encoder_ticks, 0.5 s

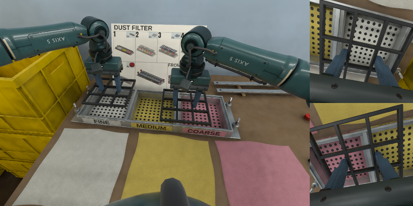R joints 86 20 -81 84 -95 97 -116, 499 -57 111, 0 0 -100, 2 100 0, 56. L joints 98 37 -99 78 -83 87 -141, 547 220 116, 0 -1 -100, 3 100 -1, 56. Torso joints 271. Base. Head 6 43. Camera 112 8 464, 73 7 -68, 10 -100 0
3022,2272,1124,3001,968,3150,733,56,3161,2473,918,2940,1109,3034,441,56,271,0,0,2048,2112,2537

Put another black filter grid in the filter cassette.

3028,2201,1119,2914,963,3144,718,46,3152,2480,916,2926,1104,3027,419,46,271,0,0,2048,2112,2537
